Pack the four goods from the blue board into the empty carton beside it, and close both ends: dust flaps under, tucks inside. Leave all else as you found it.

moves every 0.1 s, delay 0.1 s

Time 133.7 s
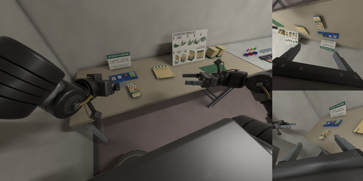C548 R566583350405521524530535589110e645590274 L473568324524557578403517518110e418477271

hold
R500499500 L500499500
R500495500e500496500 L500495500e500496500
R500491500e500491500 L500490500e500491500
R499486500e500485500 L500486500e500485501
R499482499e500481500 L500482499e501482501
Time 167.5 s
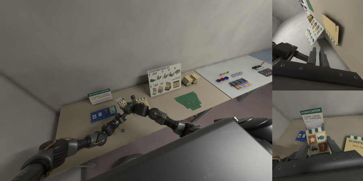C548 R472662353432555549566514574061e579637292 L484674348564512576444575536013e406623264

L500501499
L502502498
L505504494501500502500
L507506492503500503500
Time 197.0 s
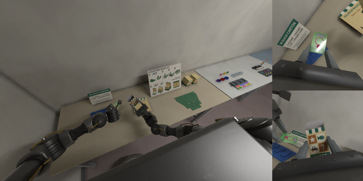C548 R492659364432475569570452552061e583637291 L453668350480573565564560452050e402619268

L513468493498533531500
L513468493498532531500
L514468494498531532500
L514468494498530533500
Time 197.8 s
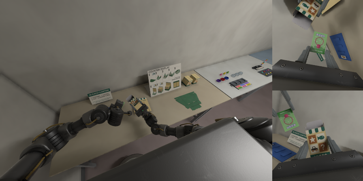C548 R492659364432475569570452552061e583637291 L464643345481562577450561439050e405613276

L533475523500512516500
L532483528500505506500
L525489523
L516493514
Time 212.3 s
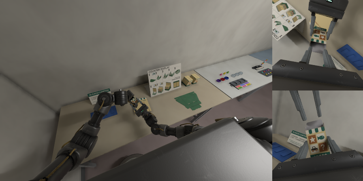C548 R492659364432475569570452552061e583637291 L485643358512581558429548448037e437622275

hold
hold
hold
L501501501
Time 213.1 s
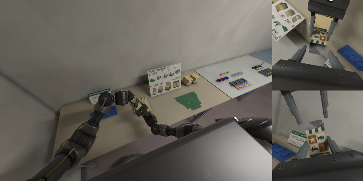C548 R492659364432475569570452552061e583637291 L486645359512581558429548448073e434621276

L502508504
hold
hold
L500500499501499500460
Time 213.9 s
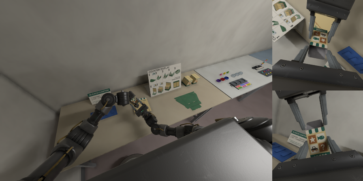C548 R492659364432475569570452552061e583637291 L487649361512580558430548448055e432619278

L500499500500500500469
hold
hold
hold
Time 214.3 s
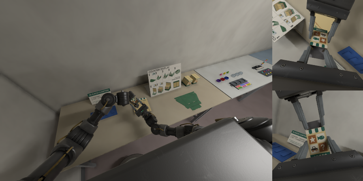C548 R492659364432475569570452552061e583637291 L487649361512580558430548448039e431619278

hold
hold
L499494496
L496485491
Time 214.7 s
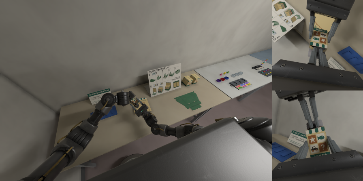C548 R492659364432475569570452552061e583637291 L487649361512580558430548448009e431619278

R499500500498499501500 L495480491501497494500
R499500499496498502500 L495481495502491486500
R497500499494497502500 L496487502501485477500
R495500499492497503500 L498492507500482471500
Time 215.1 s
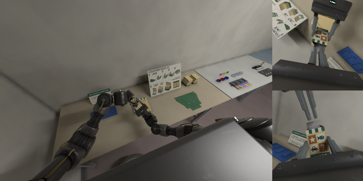C548 R492659364432476569570454554061e583636291 L485643359516578560436555445009e435623274

R494500499489496505500 L499495511499480468500
R494501498487495506500 L499495512497480468500
R494500498485495506500 L498496513494480468500
R494500498485495506500 L498497513492480468500
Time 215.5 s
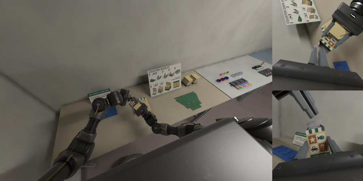C548 R490660363429482568570466563061e586636292 L485640362530570565479572433009e435628267

R494501498485495506500 L498498513491481467500e513504494
R493501498485495506500 L498499514490481467500e503501498
R492501498485496505500 L496499514490482467500e499499500
R493500498485497505500 L495500513489483467500e499500500
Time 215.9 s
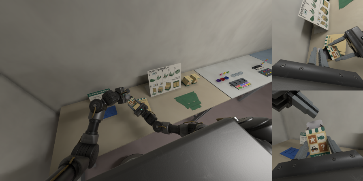C548 R487660362426490566567486573061e588634293 L484639368542561567529561427009e440630264

R494500498486497505500 L496501512489484466500e496501499
R495501498487498504500 L497500511490485466500e499502498
R495500498489498504500 L497499510491487464500e499502495
R496501498491498503500 L496499508492489463500e501503494
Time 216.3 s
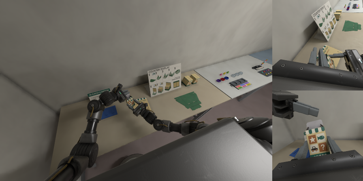C548 R485660362423498564564505576061e590633294 L482639373552548570567528431009e439630264

R497500499493499502500 L496500507493491465500e498503495
R498500499494499502500 L496500506494492468500e499503496
R499499500 L497504503496495476500e500503495
L499511499498498486500
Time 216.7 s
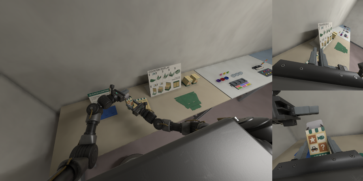C548 R484661361422503563562516576061e591633295 L481639376561527575579485441009e439631262

R500500500499500500500 L500513497
L500508497
L500503499
hold
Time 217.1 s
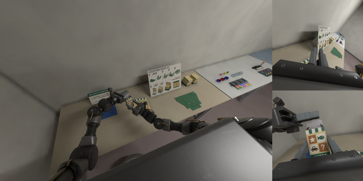C548 R484661361422504563562517576061e591633295 L480643375563521575578474443009e439632261

hold
hold
hold
L501504498500499499500
L502507496501500500500
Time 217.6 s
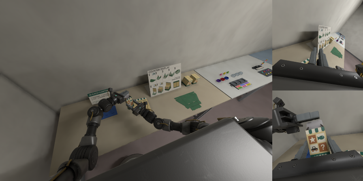C548 R484661361422504563562517576061e591633295 L481643375563521575578475442009e439632261

L504509495505501506500
L504508495510503513500
L503508495512503515500
L503507495512503515500
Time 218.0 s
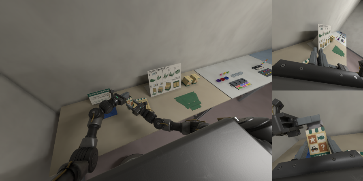C548 R484661361422504563562517576061e591633295 L482646374562521576579484440009e439633259

L503504496513503515500
L503503496514504516500
L504503496514504517500
L504500497514504517500
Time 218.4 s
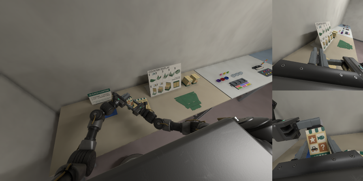C548 R484661361422504563562518576061e591633295 L483648372561521577576512436009e437634257

L503498498513504516500
L503497498512504514500
L504495497508502510500
L506494496505501505500
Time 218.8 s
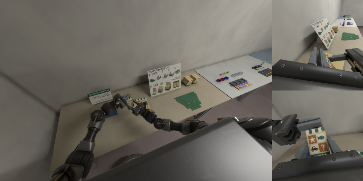C548 R484661361422504563562517576061e591633295 L485648371561521577567539437009e434635256

L507497495
L507501494501500501500
L507504493
L507505492
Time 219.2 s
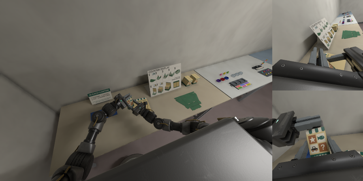C548 R484661361422504563562517576061e591633295 L487647369560520577564546438009e435636253

L507506492
L505506494
L504506496
L502506497
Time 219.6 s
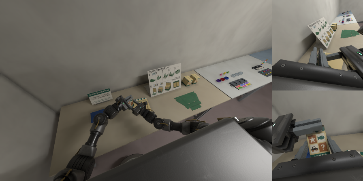C548 R484661361422504563562517576061e591633295 L490649367560520577564546438009e436637251

L501502498
L500498500
L499491503498500498500
L497485505496499495500
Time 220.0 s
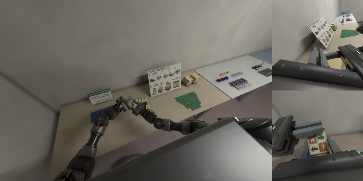C548 R484661361422504563562517576061e591633295 L490650366560520577564546438009e437637250

L495484508492498490500
L492486510489497487500
L490490511488497485500
L488494511488497486500
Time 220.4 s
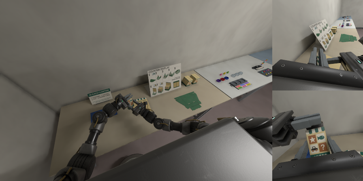C548 R484661361422504563562517576061e591633295 L488644369561521577570532436009e437636254

L491497508491497489500
L495499504494498493500
hold
L500499500
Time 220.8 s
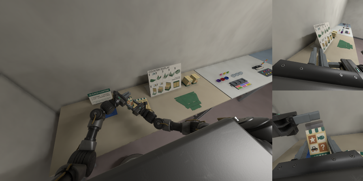C548 R484661361422504563562517576061e591633295 L485643372561521577576512436009e438634256

hold
hold
hold
L499501500501501501504
L499502500503501503500
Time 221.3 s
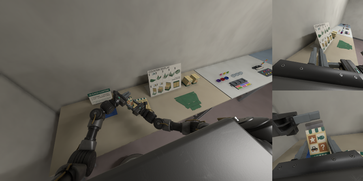C548 R484661361422504563562517576061e591633295 L485643372561521576576511436009e437634257

L500503499505502505500
L503504497506502507500
L503504496507502509500
L503503496508502510500
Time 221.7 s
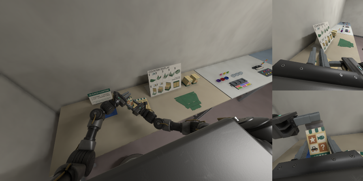C548 R484661361422504563562517576061e591633295 L485644372562520576574520435013e436634257

L502503497510502511500
L501504498510503512500e498501497
L500506498509503510500
L499505500505502506500
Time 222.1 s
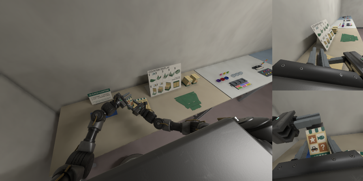C548 R484661361422504563562517576061e591633295 L486645371561520577567538437013e435635255

L498505500496499495500
L498503501487496484500
L499504500480494477500
L499503500478494475500
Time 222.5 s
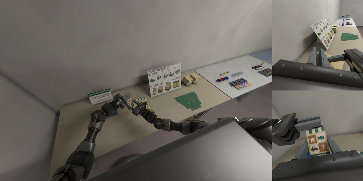C548 R484661361422504563562517576061e591633295 L486647370561520576569533436013e436635255

L499504499481495478500
L500503499485496482500e505500501
L500503499490497489500
L501501499494499493500e496500500
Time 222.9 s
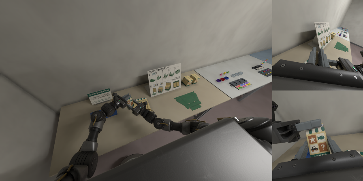C548 R484661361422504563562517576061e591633295 L485649370562520576578494438013e440635255

L501500498496499495500
L501499499496499495500
L502499498494498493500
L502500499493498492500e500500499
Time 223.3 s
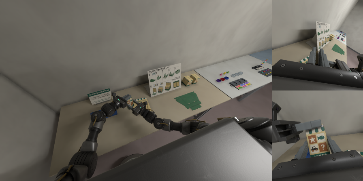C548 R484660361422504563562517576061e591633295 L486649370562520575578481440013e440635255

L502500498494499493500
L502499498496499495500e495500500
L502500498499500498500
L503501497
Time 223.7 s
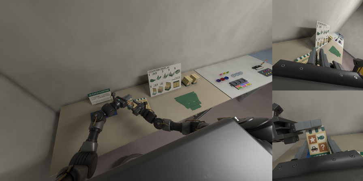C548 R484661361422504563562517576061e591633295 L487649369563520575577470443013e439635255

L503501497501500501500
hold
L501500499
hold
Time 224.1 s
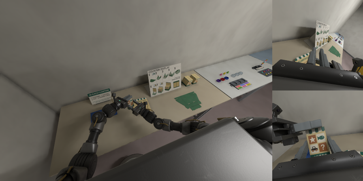C548 R484661361422504563562517576061e591633295 L488649368563520575577471443013e439636254

L500499500
L499496501
L498492503501501502500
L497489505502501503500
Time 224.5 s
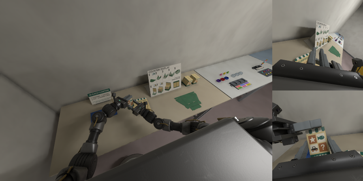C548 R484661361422504563562517576061e591633295 L487648369563520575577472443013e439635254

L497490505503501503500
L498494503502500502500
L499497501
hold
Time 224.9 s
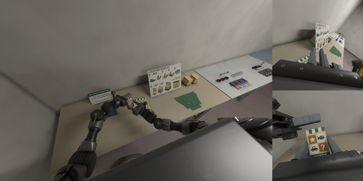C548 R484661361422504563562517576061e591633295 L486645370563520575578476442013e438635256

L500499500
hold
hold
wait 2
Re500496509
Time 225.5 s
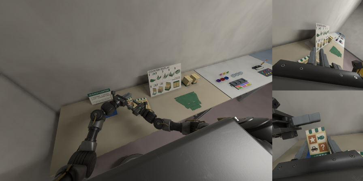C548 R484661361422504563562517576061e591633295 L486645370562520575578476442013e438635256

R499500500e501492518
Re501489524
Re499489524
Re498488523
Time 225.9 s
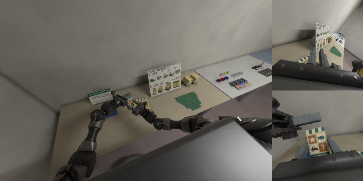C548 R483661361422504563562517576061e591629303 L486645370562520575578476442013e438635256

Re497488523
Re495488522
R495503495498501497500e494491518 L495496495
R487510488493502493500e491498509 L487488486
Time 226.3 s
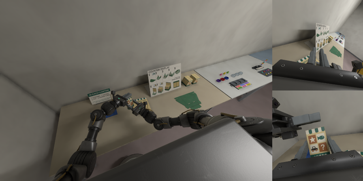C548 R483661361422504563562517576061e590626309 L486645370562520575578476442013e438635256

R475519477487504487500e484505502 L472481479500499501500
R465526468482506482500 L456477479500496502500
R458531461478507478500 L442478487499493503500
R457533458477507477500 L433483498498490504500
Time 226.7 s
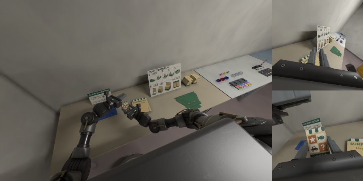C548 R471671349432535564572518567061e579628310 L470636363558523578581477446013e429638248

R459533459477508476500 L430487507498488505500
R460533458477508476500 L430489510497487506500
R461532458477509476500 L432489510497487506500
R462531457477509476500 L434489508498488506500
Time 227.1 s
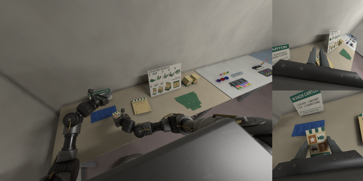C548 R457682334452568555582512556061e562633306 L447632364544529585590481460013e420636247

R466530460480508479500 L444491506499490504500
R474531468484507483500 L457493505499492503500
R485529480490504489500 L475496504499495502500
R494525490495502495500 L491498502
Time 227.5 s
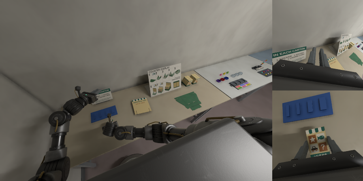C548 R446694321479589540589501545061e536636293 L427629367532532589595486472013e411634248

R500521497 L500500501
R501519500e496499500
R500514500500500500500e497498503
R499507500
